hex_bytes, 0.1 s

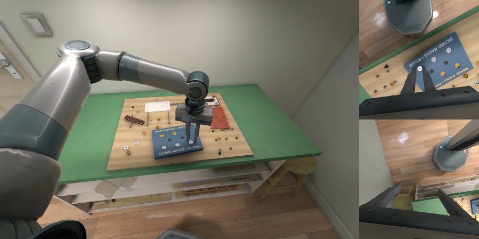R 543 223 98, 0 100 0, -98 0 22, 128. L 51 486 377, 0 100 0, -98 0 21, 20. Base. Head 12 44. Camera 542, 0 70 71, 100 0 0

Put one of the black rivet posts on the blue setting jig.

8008008008008008000008267307F6800800800D77800800800800800
